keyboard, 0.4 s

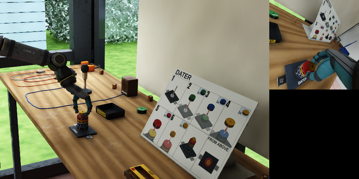R -186 575 1371, -1 100 1, 88 1 -47, 32, tips 12 17 105, 20 62 105, 6 61 105. Base. Camera 1459, 1 33 94, 100 -4 0

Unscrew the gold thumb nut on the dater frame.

> f1 e31 x13 thumb 1 8 0 index 0 -5 0 middle 0 -7 0
